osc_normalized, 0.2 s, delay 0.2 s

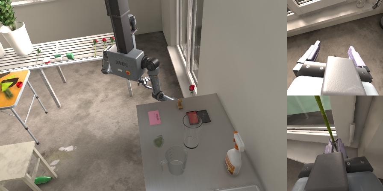R 382 -529 273, 82 -51 -26, -53 -85 0, 17. L 337 -13 362, 45 -64 -62, -89 -34 -29, 94. Base. Camera -1350 -1157 2153, 57 44 -69, 52 -85 -11

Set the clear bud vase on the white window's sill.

[-0.001, 0.000, -0.019, 0.000, 0.000, 0.000, 0.76, 0.000, 0.000, 0.000, 0.000, 0.000, 0.000, -0.99, 0.000, 0.000, 0.000]
